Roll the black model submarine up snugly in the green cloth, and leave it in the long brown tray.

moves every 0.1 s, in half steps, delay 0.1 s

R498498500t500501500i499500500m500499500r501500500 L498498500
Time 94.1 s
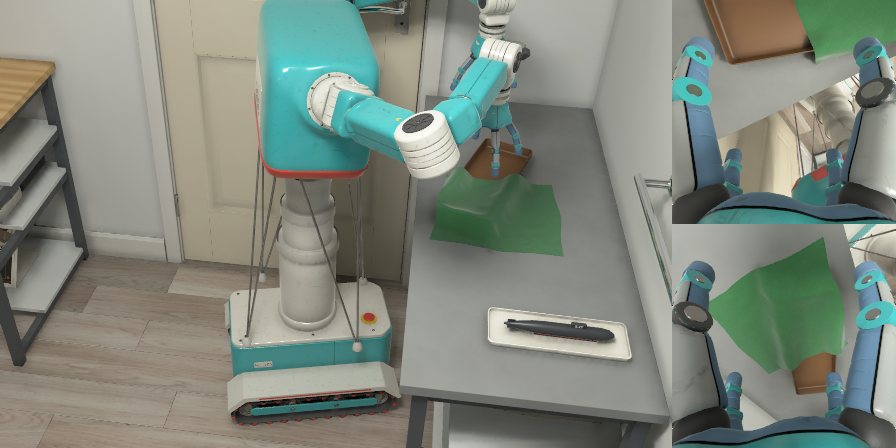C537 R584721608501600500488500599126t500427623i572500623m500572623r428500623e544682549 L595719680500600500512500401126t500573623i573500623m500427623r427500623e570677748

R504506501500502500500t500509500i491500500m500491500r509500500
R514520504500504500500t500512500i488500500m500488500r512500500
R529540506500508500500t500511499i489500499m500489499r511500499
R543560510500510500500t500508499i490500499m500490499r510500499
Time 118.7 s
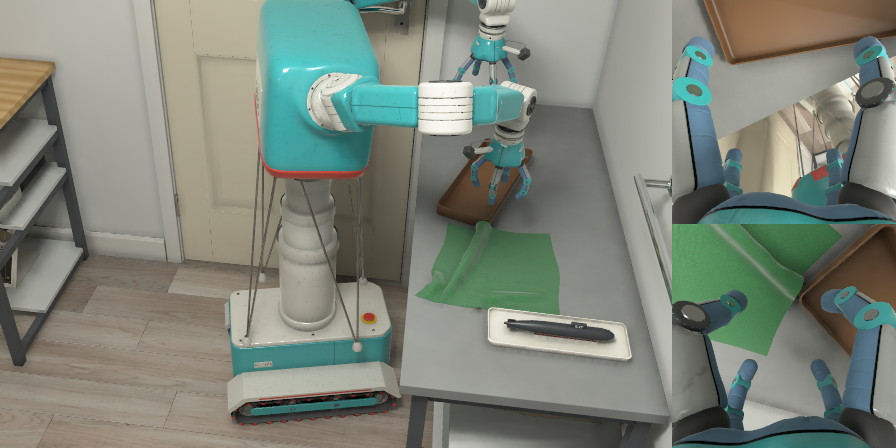C537 R596745611500600499544501590079t500453623i547500623m500546623r454500623e552668559 L595719680500600500512500401126t500573623i573500623m500427623r427500623e570677748

R515492522500502500500e519480525
R507496511
hold
hold
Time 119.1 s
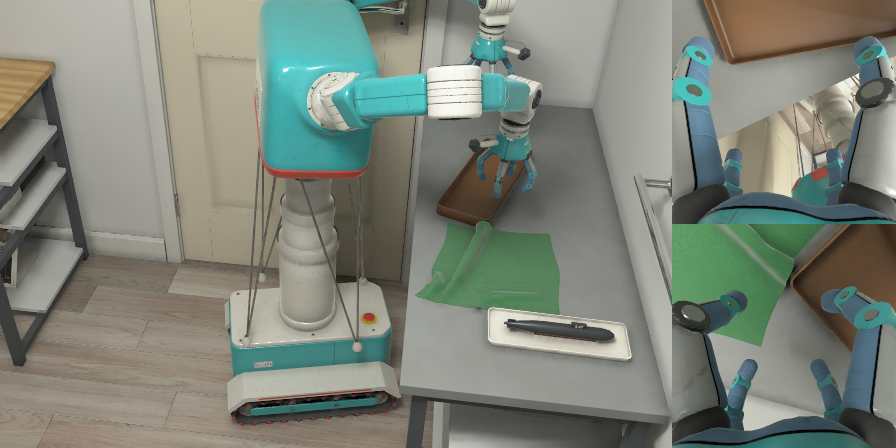C537 R599744616500600499545501589079t500453623i547500623m500546623r454500623e556664564 L595719680500600500512500401126t500573623i573500623m500427623r427500623e570677748

hold
B500500498
B500500494
B500500487
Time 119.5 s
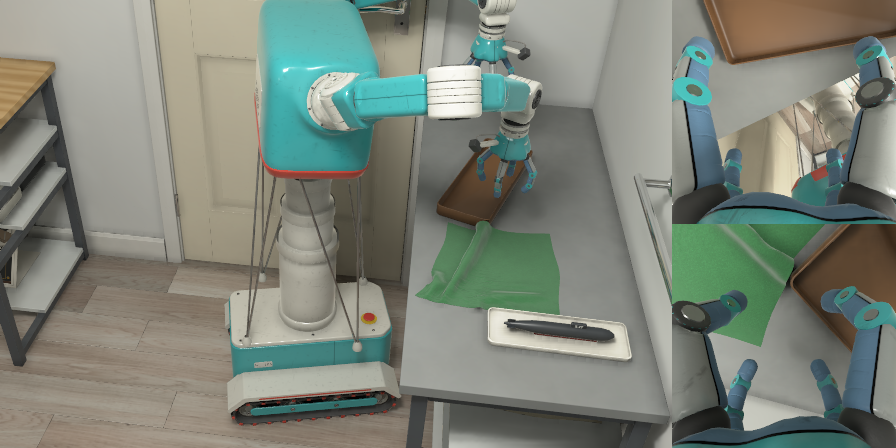C537 R599744616500600500545500589079t500453623i547500623m500546623r454500623e556664564 L595719680500600500512500401126t500573623i573500623m500427623r427500623e570677748

B500500480
B500499474
B500498469
R498498500 B500497463
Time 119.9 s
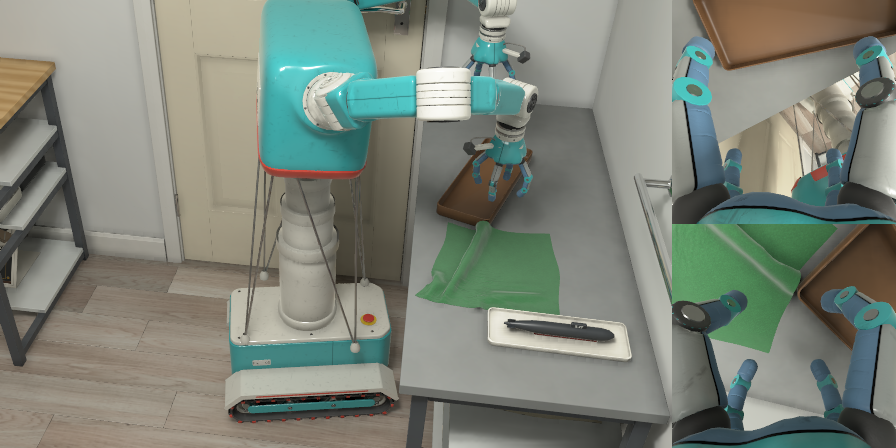C537 R594744610500600500551500586079t500453623i547500623m500546623r454500623e546664560 L594719675500600500506500400126t500573623i573500623m500427623r427500623e574677743

R498498498 L498498498 B500496459
B500494454
B500493450
B500491445
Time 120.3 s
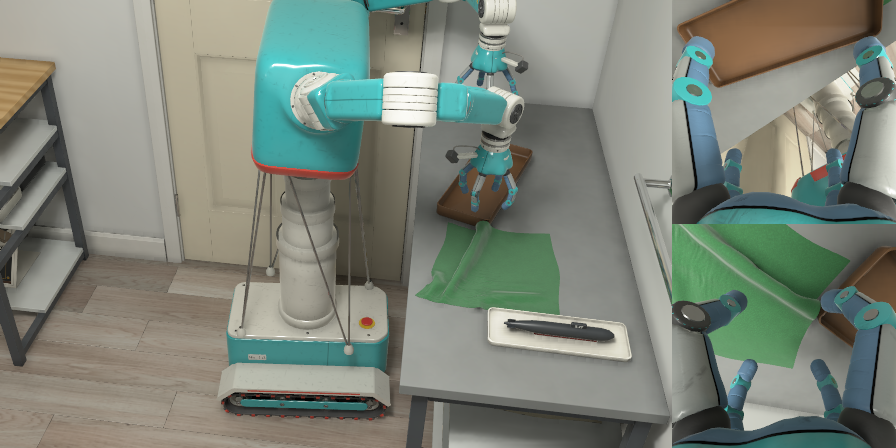C537 R584744598500600500562500579079t500453623i547500623m500546623r454500623e529664555 L592719662500600500493500400126t500573623i573500623m500427623r427500623e581677732

R498498500 B500489440
B500487438
L500498498 B500485435
B500482432
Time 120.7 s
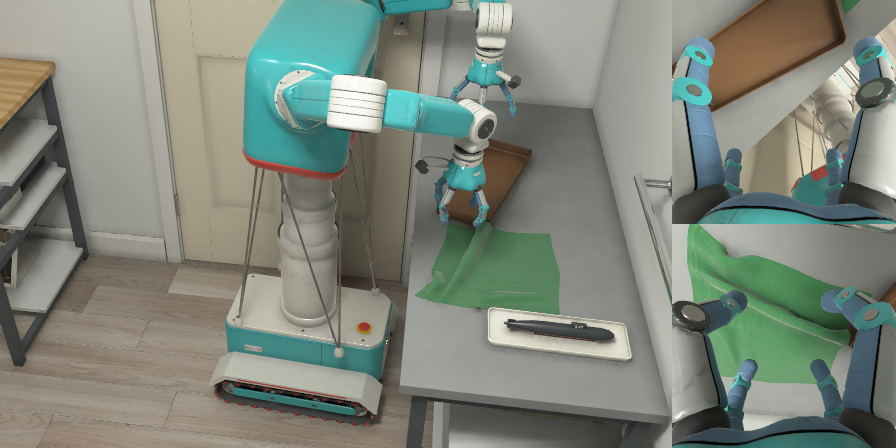C537 R566744584500600500575500566079t500453623i547500623m500546623r454500623e503664552 L586719646500600500475500403126t500573623i573500623m500427623r427500623e590677715

B500480429
B500477425
B501475420
R498498498 L498498500 B502472417
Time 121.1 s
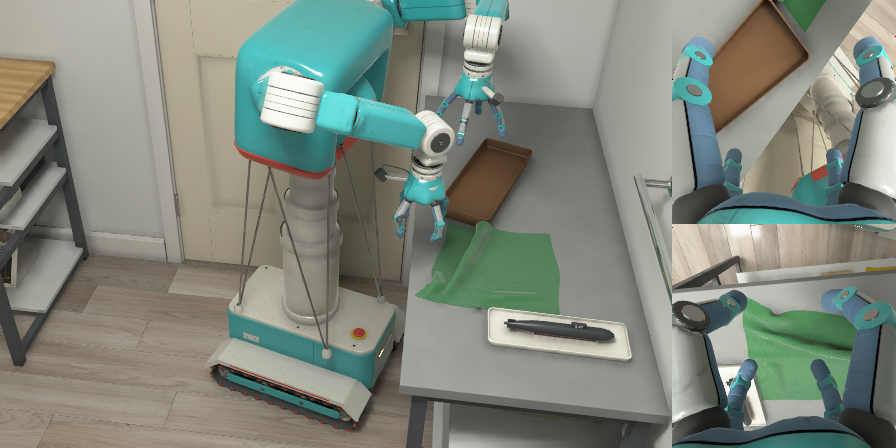C537 R543744573500600500588500548079t500453623i547500623m500546623r454500623e473664556 L576719628500600500454500411126t500573623i573500623m500427623r427500623e594677695

B504469418
B505467420
B507464428
B507461436
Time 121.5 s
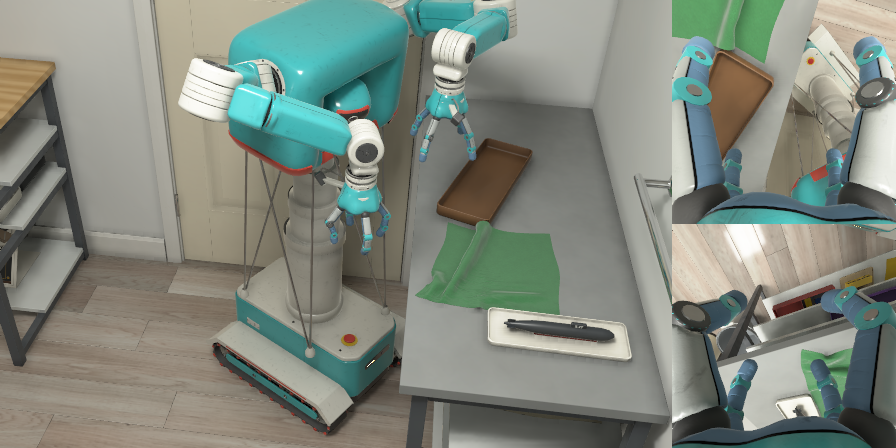C537 R510744565500600500598500521079t500453623i547500623m500546623r454500623e439665568 L557719609500600500431500428126t500573623i573500623m500427623r427500623e594677667

B506458436
B505455438
B504453440
L500498500 B504450442
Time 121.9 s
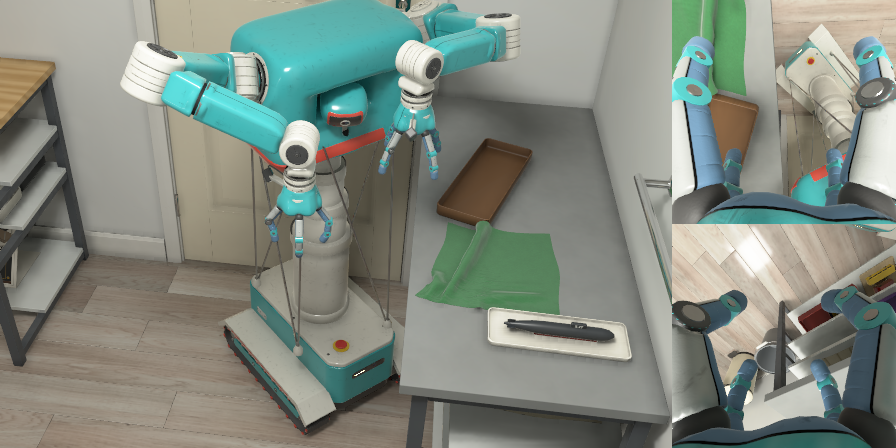C537 R482744564500600500600500496079t500453623i547500623m500546623r454500623e415665585 L539719595500600500415500447126t500573623i573500623m500427623r427500623e589677643

B504448443
B503445445
B503442448
R500496500 B502440452
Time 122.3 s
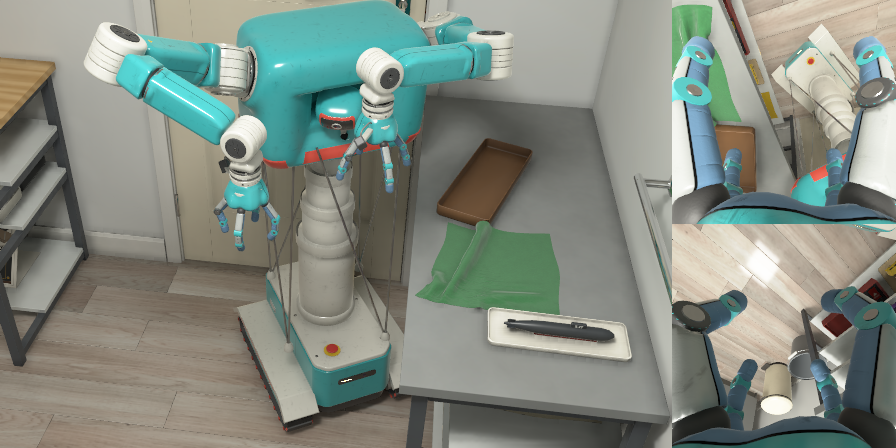C537 R457744570500600500596500473079t500453623i547500623m500546623r454500623e396665605 L520719587500600500405500468126t500573623i573500623m500427623r427500623e580677622

B502437457
B502435460
B501433465
B500431470
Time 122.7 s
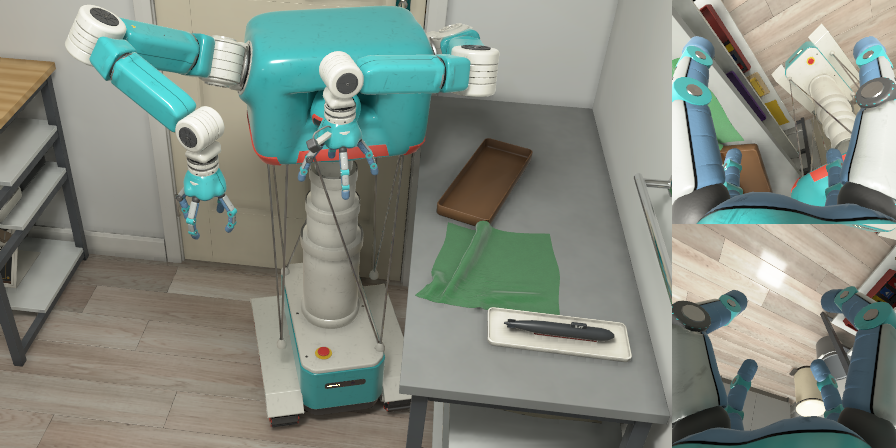C537 R438744577500600500590500456079t500453623i547500623m500546623r454500623e385664623 L503719583500600500401500486126t500573623i573500623m500427623r427500623e569677606

B500429475
B499427480
B499426485
R500498500 B498424491
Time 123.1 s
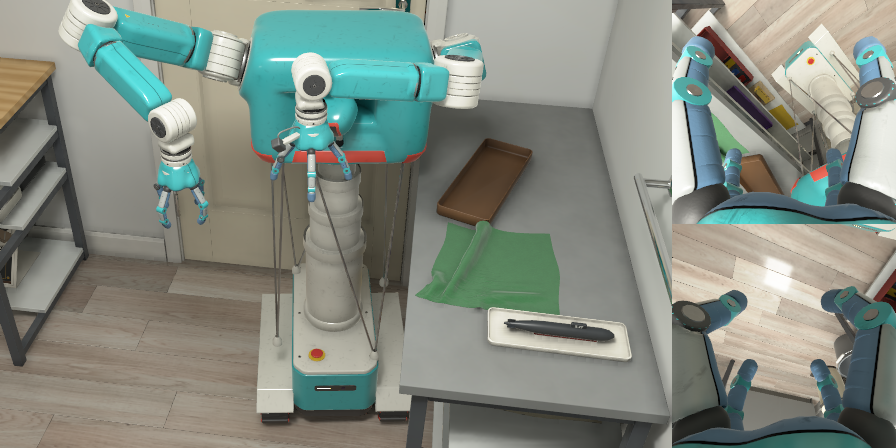C537 R427744584500600500584500445079t500453623i547500623m500546623r454500623e381664633 L492719581500600500400500499126t500573623i573500623m500427623r427500623e562677598

B498423497
B497422499
B497421504
R502498500
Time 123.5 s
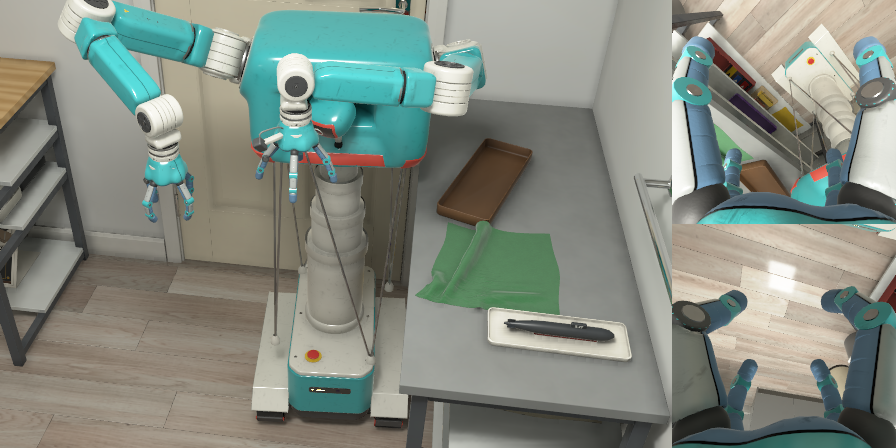C537 R421744588500600500579500439079t500453623i547500623m500546623r454500623e378665640 L485719581500600500400500506126t500573623i573500623m500427623r427500623e556677593

R504496501 B499420512
B510421507
B526421512
B538422519
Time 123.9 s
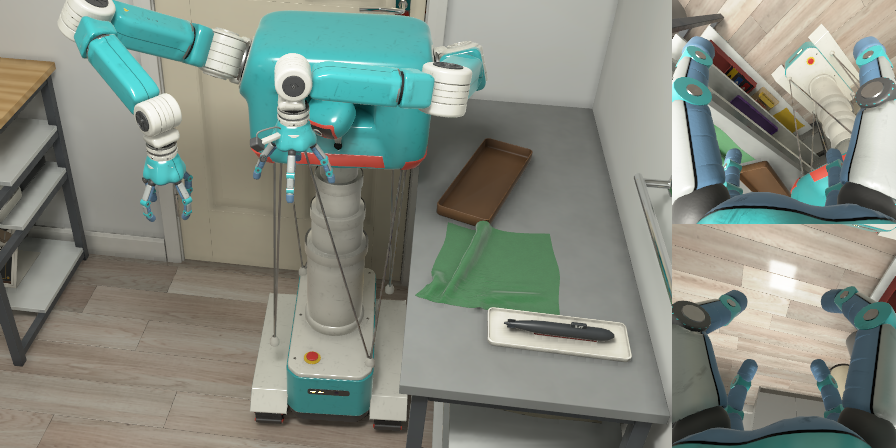C537 R419743585500600499578500438079t500453623i547500623m500546623r454500623e377664635 L483718578500600499400500507126t500573623i573500623m500427623r427500623e554677585

B547423521
L502496502 B551424522
B549425522
L502496502 B545426523
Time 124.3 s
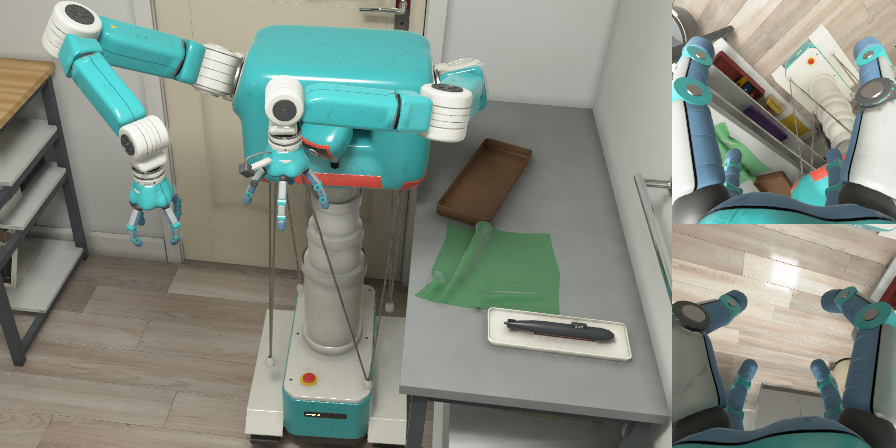C537 R417744562500600500578500438079t500453623i547500623m500546623r454500623e375664613 L481719554500600500400500508126t500573623i573500623m500427623r427500623e552677562

B536426523
B522426523
hold
B499426529
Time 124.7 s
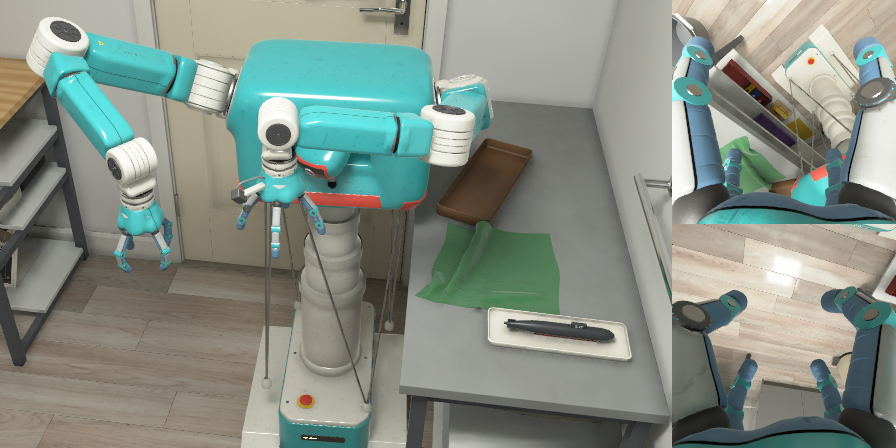C537 R416744547500600501578501438079t500453623i547500623m500546623r454500623e375665598 L480720539500600500400500508126t500573623i573500623m500427623r427500623e553677551

R506496501498498500500 B495428519
B494431502
B496431516
R501496504500500500500 B497431533
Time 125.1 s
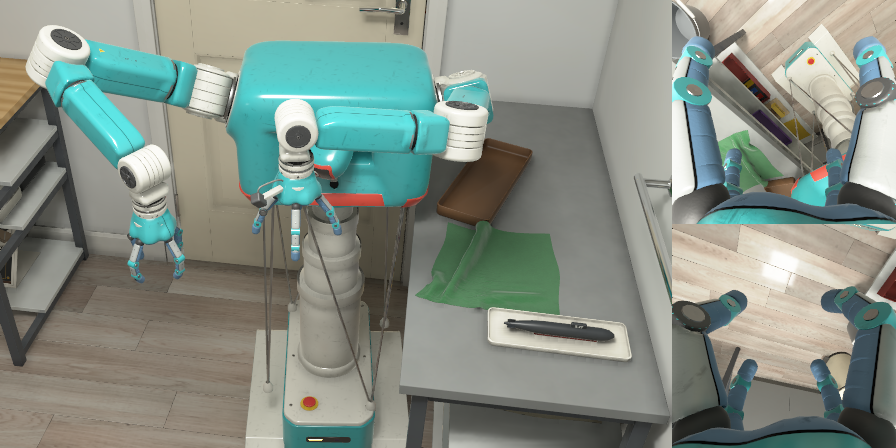C537 R422744542500600500583500444079t500453623i547500623m500546623r454500623e377665592 L487719538500600500400500500126t500573623i573500623m500427623r427500623e557677554

R504496501 B497431554
B496432561
L504498499 B493435544
B494439534
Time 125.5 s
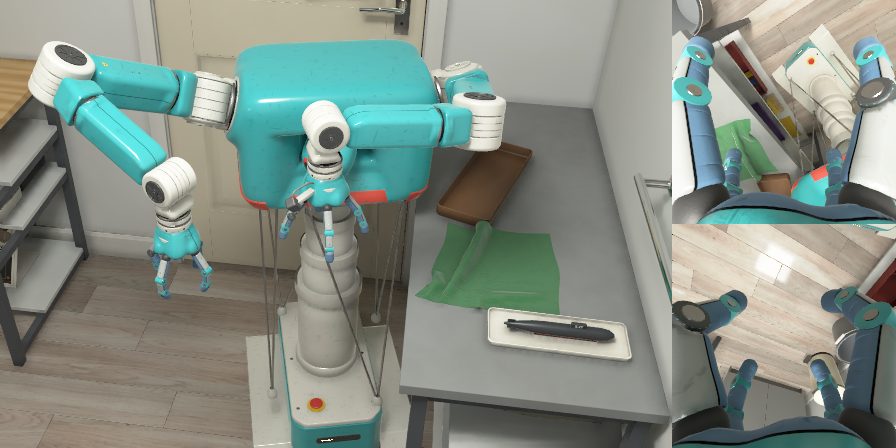C537 R441744529500600500592500460079t500453623i547500623m500546623r454500623e387664568 L505719537499600500402499482126t500573623i573500623m500427623r427500623e571677567

B496442539
B498443557
R504498499 L504498501 B498444577
B498447580
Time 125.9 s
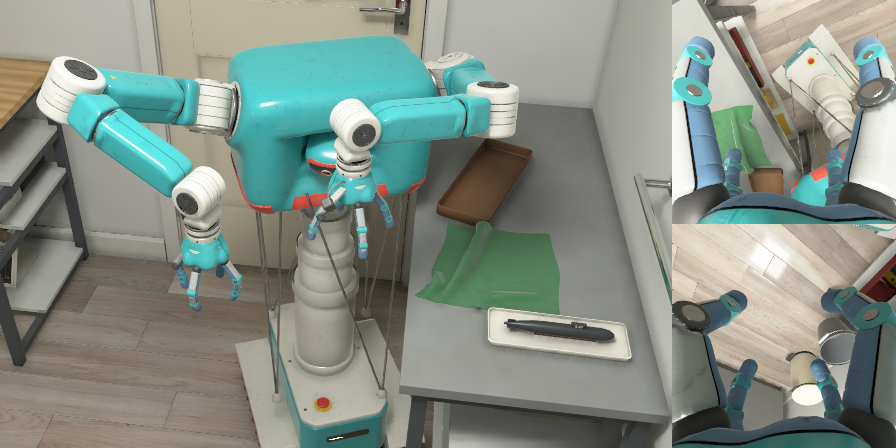C537 R456744521500600500597500475079t500453623i547500623m500546623r454500623e400665548 L519719539500600500406500467126t500573623i573500623m500427623r427500623e582677582

B497452566
B498455564
B500458573
B501460577
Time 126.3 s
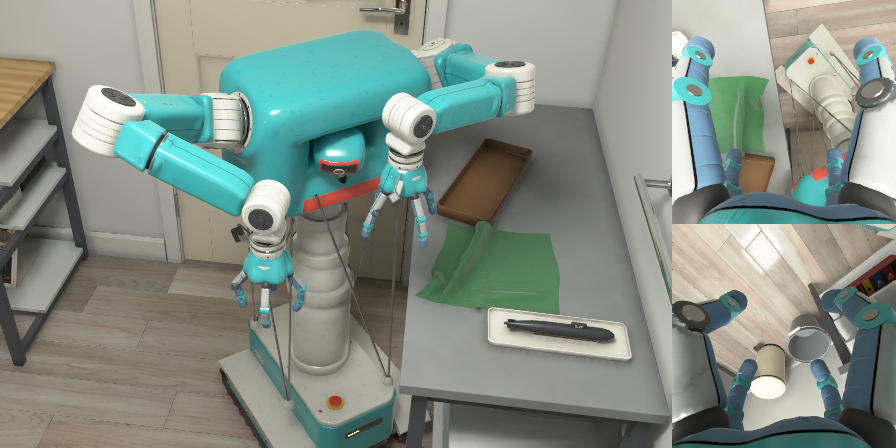C537 R483744514500600500600500499079t500453623i547500623m500546623r454500623e420664529 L539719547500600500416500445126t500573623i573500623m500427623r427500623e591677600

L500498500 B501462584
B501465585
R504496503 B502469575
B503472570
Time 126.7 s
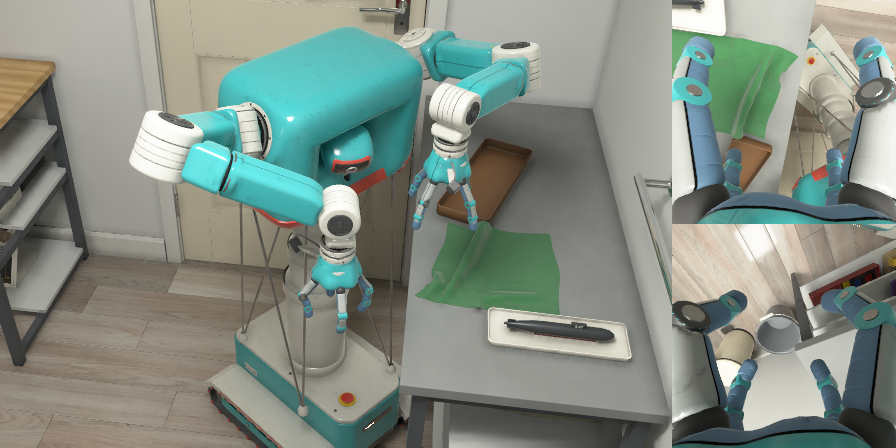C537 R513744513500600500597500523079t500453623i547500623m500546623r454500623e448664512 L560719558500600499432499427126t500573623i573500623m500427623r427500623e596677622

B503474575
B504477576
B504479566
B504481558
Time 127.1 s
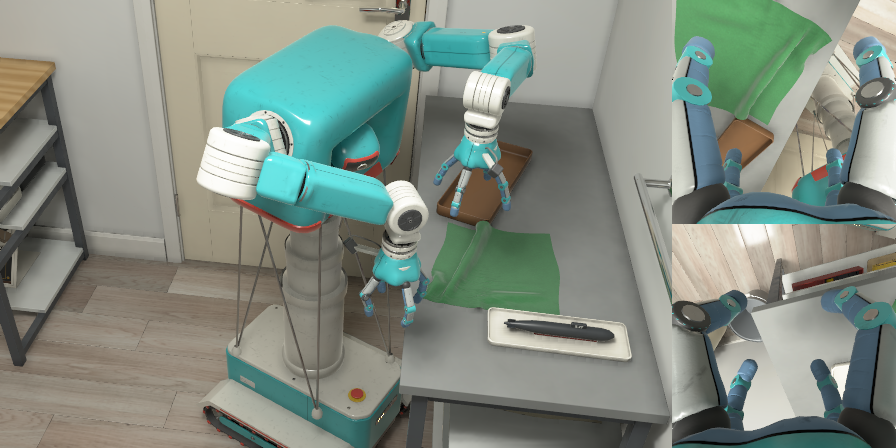C537 R537744517500600500591500542079t500453623i547500623m500546623r454500623e474664503 L574719571500600499448499415126t500573623i573500623m500427623r427500623e596677641

R498498500 B504484553
R500498502 B505486545
B506487540
B505488533
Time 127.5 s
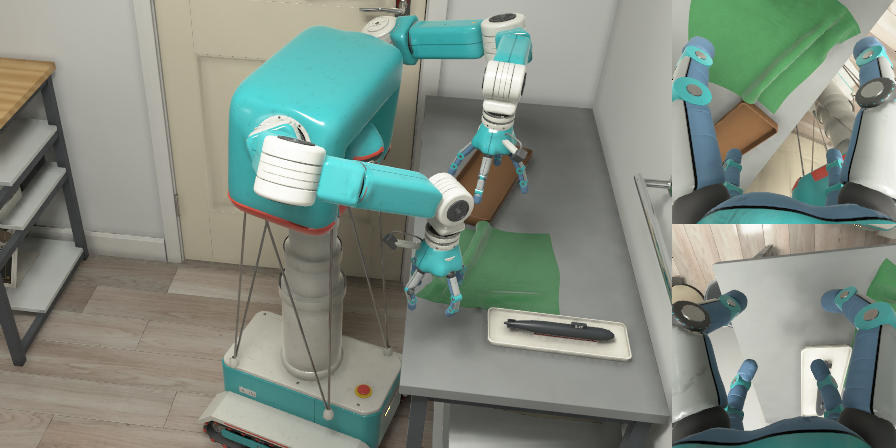C537 R554744523500600500584500555079t500453623i547500623m500546623r454500623e492664500 L582719582500600499461499408126t500573623i573500623m500427623r427500623e595677653

B505490526
R496496501 B505491516
B504492510
hold
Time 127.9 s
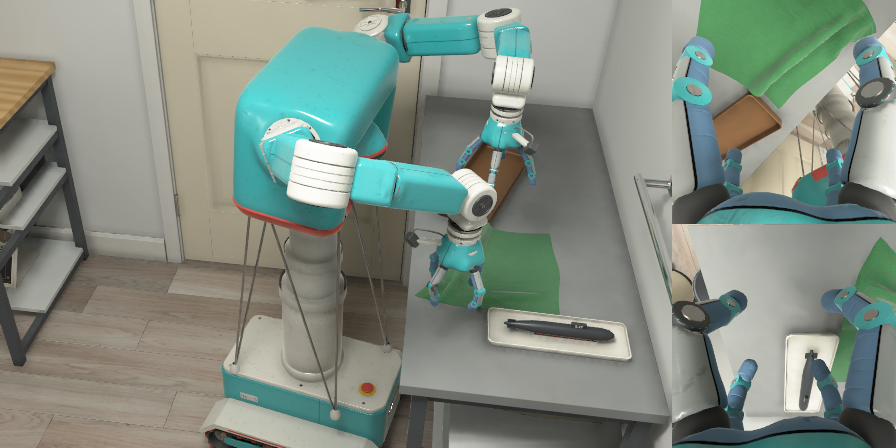C537 R562744526500600500580500560079t500453623i547500623m500546623r454500623e500664499 L586719586500600500467500405126t500573623i573500623m500427623r427500623e594677658

L496496501
hold
hold
hold
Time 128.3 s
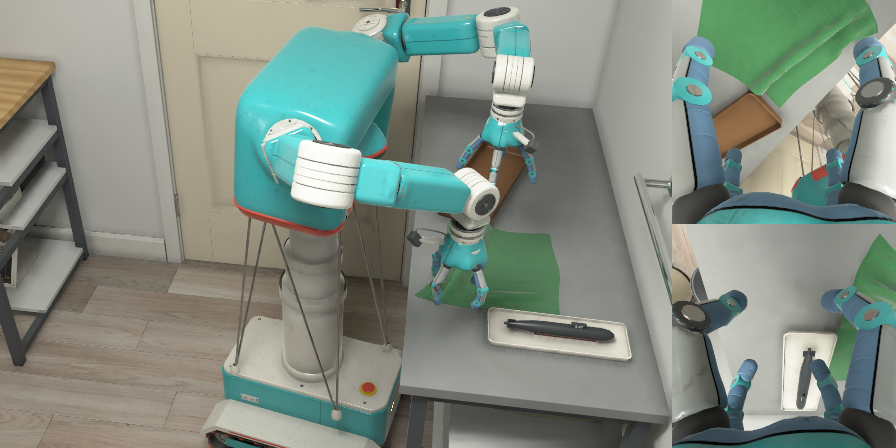C537 R562744526500600500580500561079t500453623i547500623m500546623r454500623e500664499 L586719586500600499468500405126t500573623i573500623m500427623r427500623e594677658

hold
R502498500t500501500i499500500m500499500r501500500 L496498501 B500500500
R520502503t500503500i495500500m500495500r505500500 L491508507500506500500
R540506506t500514498i480500497m500480497r520500497 L482522514500514502500
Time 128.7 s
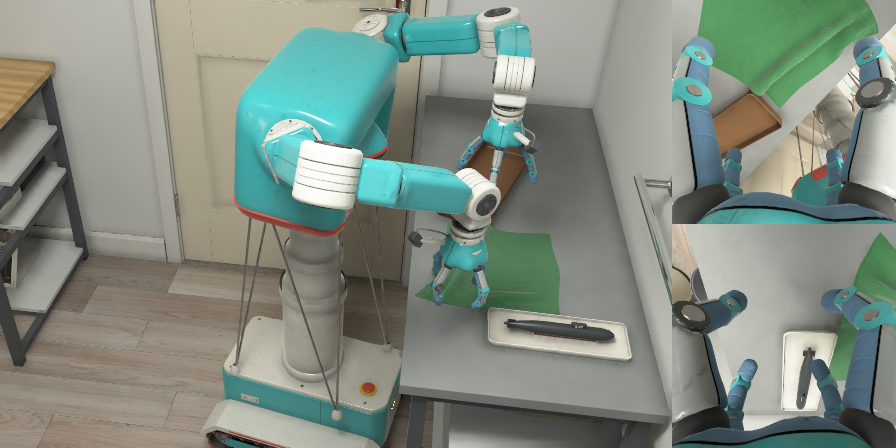C537 R563744526500600500579500561079t500454623i547500623m500546623r454500623e501664499 L586719587500600500468500405126t500573623i573500623m500427623r427500623e594677658

R570512508t500504500i495500500m500495500r505500500 L475538521499522504500
R592518507500502500500t500499500i502500500m500503500r497500500 L468550526499530506500
R602520510t500495501 L459556531501534506500
R604520510 L457558532501534506500
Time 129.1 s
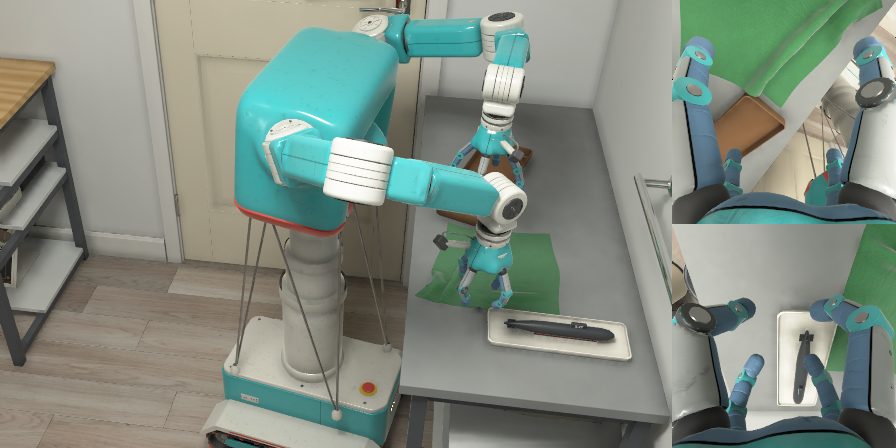C537 R579747528500600500580500560067t500459623i539500623m500539623r461500623e520667505 L580729591497600499451498413126t500573623i573500623m500427623r427500623e598684662

R604520508498502498500 L457560532499534506500
R604520508 L457560530499536506500
R602518510 L457560530499536506500
R594516509500502500500 L457560532499534504500
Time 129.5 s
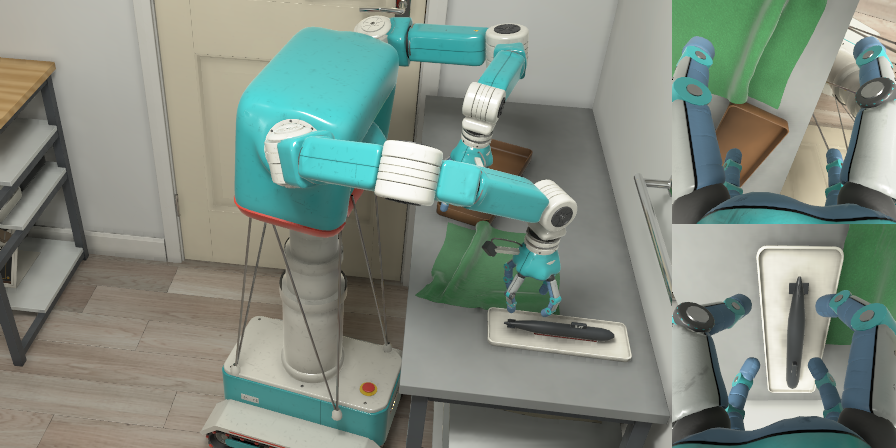C537 R600752530500600500581500559071t500457623i542500623m500542623r458500623e534672512 L573741597493600501432496427126t500573623i573500623m500427623r427500623e601690665

R574512506 L459560533501534506500
R550508503 L459558531501534506500
R524502501 L464556525499532506500
R506498501498500498500 L471552520499526504500
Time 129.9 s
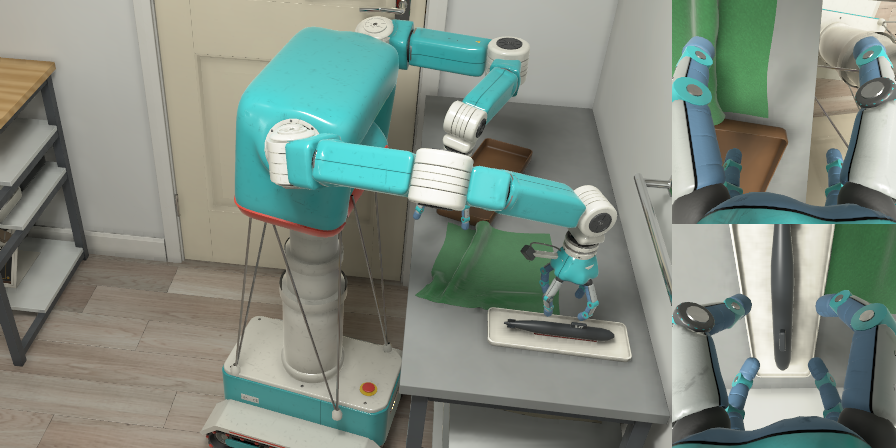C537 R617755532499600501581500559072t500457623i542500623m500542623r458500623e548682523 L563756604490599503414493449126t500573623i573500623m500427623r427500623e602701667

L480554513500514502500
L489558509
L495550505
L498536502500500500500
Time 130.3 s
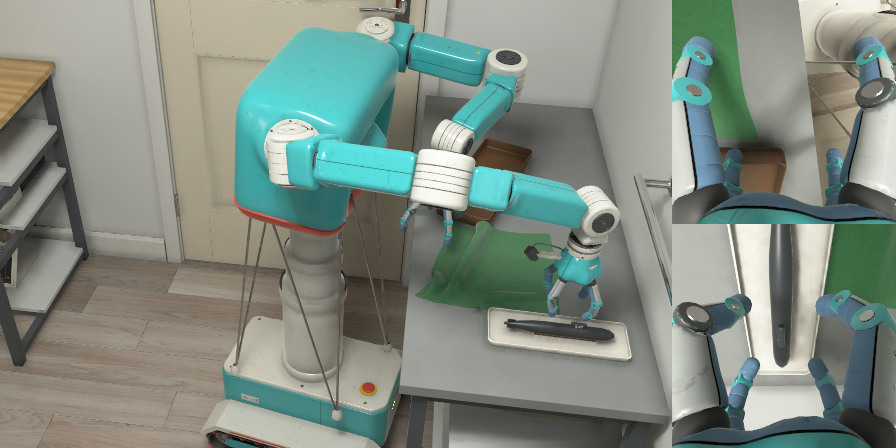C537 R617755532500600500581500559072t500457623i542500623m500542623r458500623e548682523 L560769607488599504410491457126t500573623i573500623m500427623r427500623e602709667

L498526500
R498496500 L498520500
hold
hold
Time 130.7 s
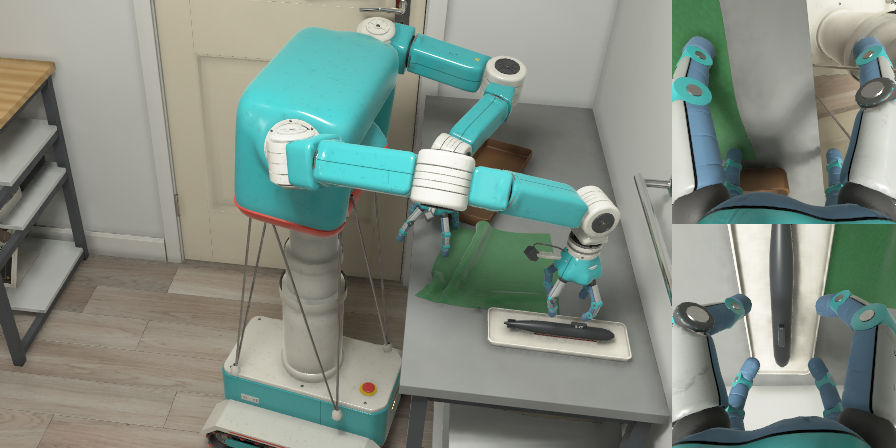C537 R617755532500600500581500559072t500457623i542500623m500542623r458500623e548682523 L560774607489599504410491457126t500573623i573500623m500427623r427500623e602711667

hold
R500518498t500504500i496500500m500496500r504500500 L498502502
R501540496t500505499i493500499m500493499r507500499
R501554496t500518496i475500494m500475494r525500494 L490502501502494502500
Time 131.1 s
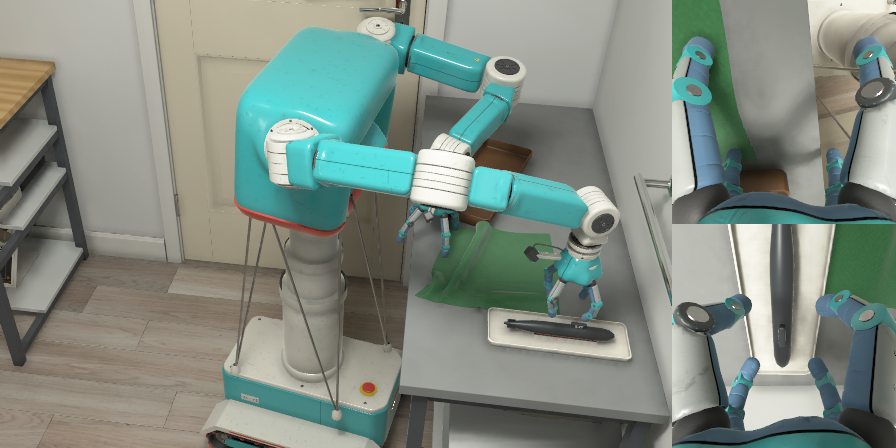C537 R617757532500600500581500559070t500458623i541500623m500542623r458500623e548683523 L559774607489599504410492457126t500573623i573500623m500427623r427500623e602711667

R500554498t500504500i495500500m500495500r505500500 L480502501502488502500
R498548500t500497501i505500502m500505502r495500502 L469502502502484502500
R496538499 L462502501502480502500m500502501
R498520500m500506501r494500501 L460500500502480502500m500504501
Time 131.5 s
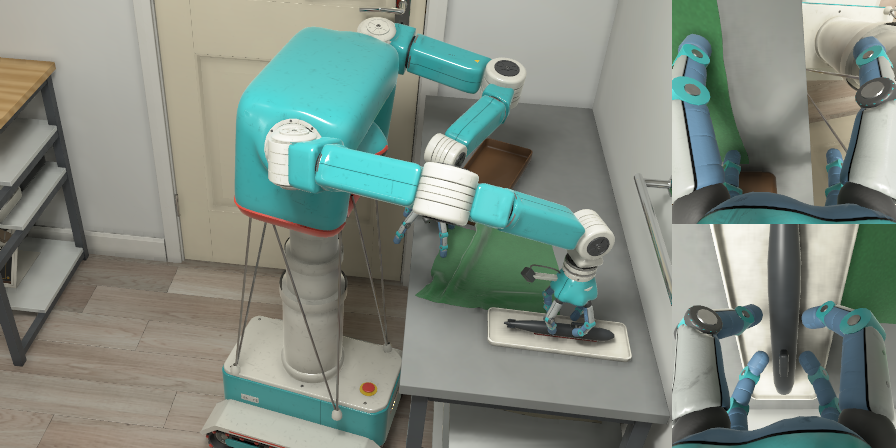C537 R617770531500600500581500558056t500464623i533500623m500534623r466500623e550691523 L556774607489599503415492449126t500573623i576500622m500425622r427500623e601712665

L459500502502480502500i495500502m500504502
L465500501502482502500m500504502
L476498501502486502500i494500503m500504502
R498496502 L484484502i493500503m500505502
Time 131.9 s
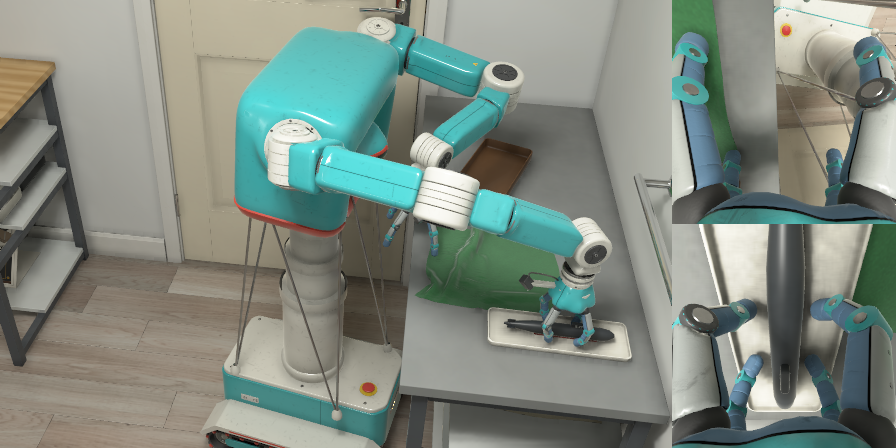C537 R617772531500600500581500558062t500462623i537500623m500537623r463500623e550692523 L549774606489599501423492437126t500573623i576500622m500425622r427500623e599713662

L494468503i493500503
L509454511500500500500i497500501m500501500
L518454519500500498500i501500499m500499499
L512470514i502500499m500498499
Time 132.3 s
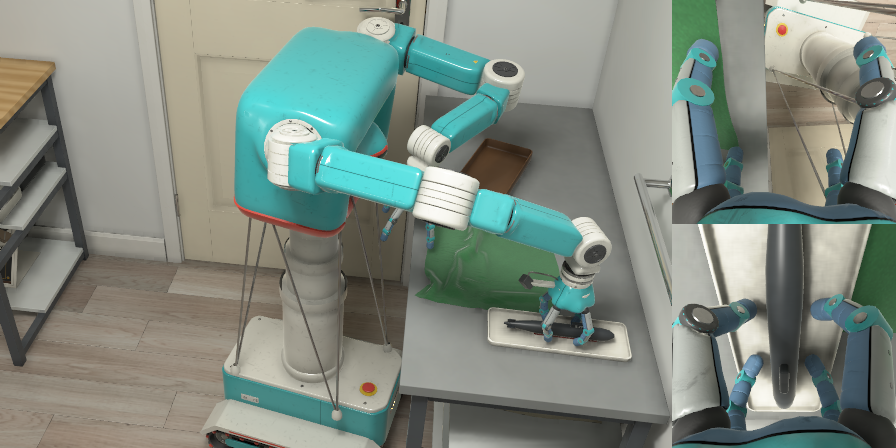C537 R617772531500600500581500558062t500462623i537500623m500537623r463500623e550692523 L549768608488599501424492436126t500573623i570500624m500430624r427500623e601708664

Li502500499
L498496502
Li501500500m500499500
Rt500504500i495500500m500496500r504500500 L503496505t500496500i496500500m500504500r504500500
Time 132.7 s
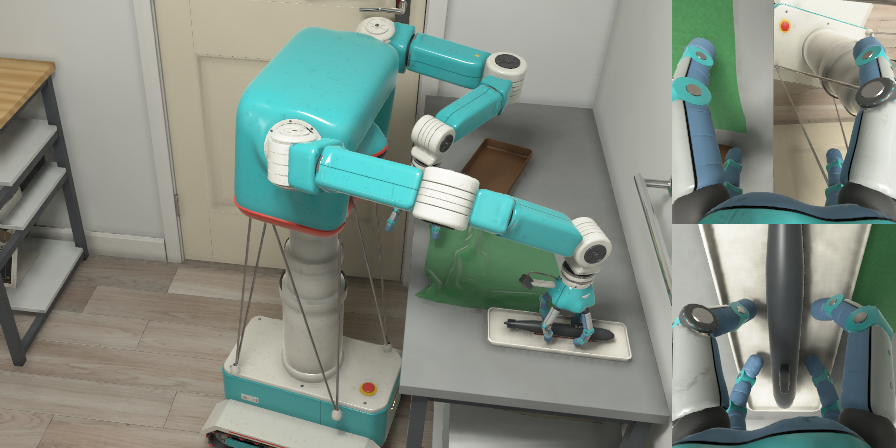C537 R617772531500600500581500558062t500462623i537500623m500537623r463500623e550692523 L550765609489599501424492436126t500573623i572500623m500428623r427500623e601707665

Rt500512500i488500500m500488500r512500500 L524488528499502496500t500488500i488500500m500512500r512500500
Rt500512500i488500500m500488500r512500500 L545482553497504492500t500488500m500512500r512500500
Rt500512500i487500500m500487500r512500500 L559478567497504490500t500490499i490500499m500511499r511500499
Rt500511500i488500500m500488500r512500500 L559478567499504490500t500494500i489500500m500511500r511500500
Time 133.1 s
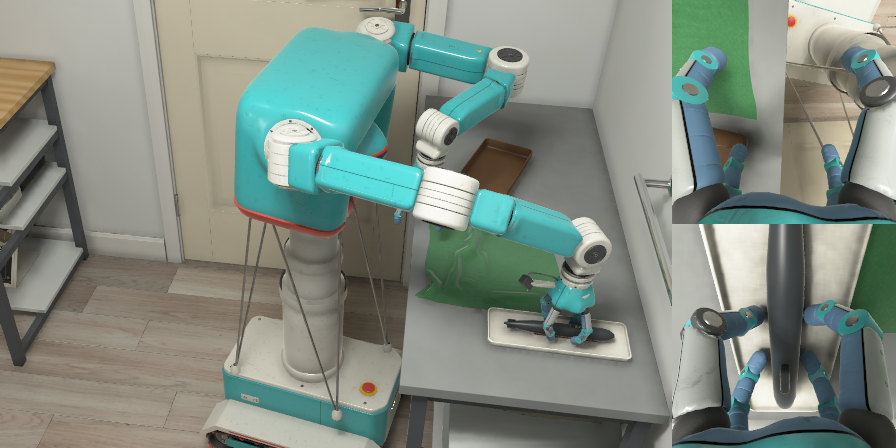C537 R617772531500600500581500558041t500473623i527500624m500527623r473500623e550692523 L557763617493600500422494437108t500561623i561500623m500439624r439500623e606704676

Rt500503499i495500498m500495498r505500498 L556480562499504492500t500495500i488500500m500511500r511500500
Rt500506496i489500494m500489494r510500495 L551482558501502492500t500495500i488500500m500512500r512500500
Rt500510494i483500491m500484491r516500492 L538486544501502494500t500494500i488500500m500511500r512500500
Ri484500492m500485493r515500493 L524488528501502496500t500493500i489500500m500511500r512500500
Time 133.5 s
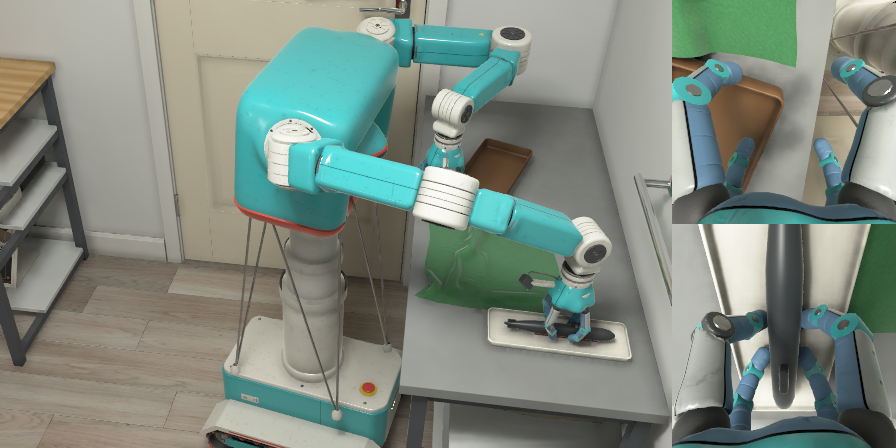C537 R617772531500600500581500558035t500476623i524500623m500524623r476500623e550692523 L569759630499600500421499439087t500554623i547500623m500453623r452500623e608700692

L512492514t500492500i495500500m500505500r505500500
Ri486500494m500487495r514500494 L503496505t500491500i495500500m500505500r505500500
Lt500491500
Lt500499500i494500499m500506499r506500499
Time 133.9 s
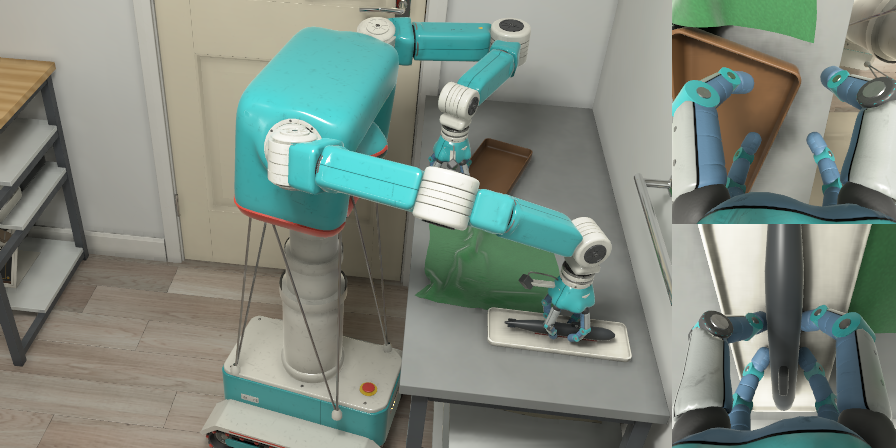C537 R617772531500600500581500558034t500476622i524500622m500524622r476500623e550692523 L572758632500600500420500440072t500545623i540500623m500460623r460500623e609699695

Lt500496499i489500498m500511498r511500498
Lt500498500i498500500m500502500r502500500
L498496502t500492499i495500499m500505499r505500499
L496496501t500498500i506500501m500494501r494500501
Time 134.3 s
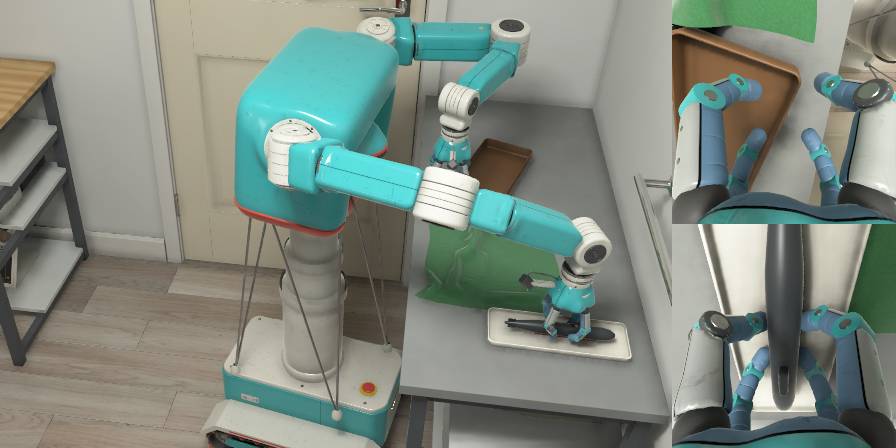C537 R617772531500600500581500558034t500476622i524500622m500524622r476500623e550692523 L572758632500600500420500439059t500539623i533500622m500467622r468500622e609699695

Lm500495501
L498496500
hold
Li501500500m500499500
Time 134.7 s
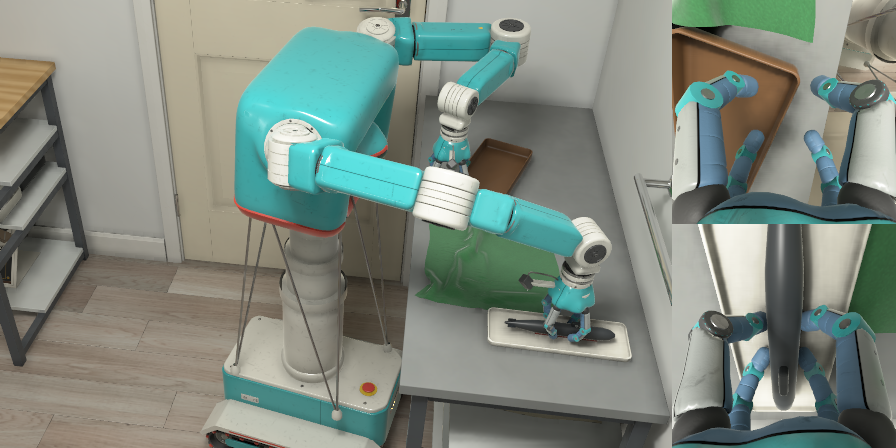C537 R617772531500600500581500558034t500476622i524500622m500524622r476500623e550692523 L572758632500600500420500440061t500537623i537500623m500463623r463500623e609699694

R498486500500498500500
R500466500
R497448506500496498500
R492438515500492500500
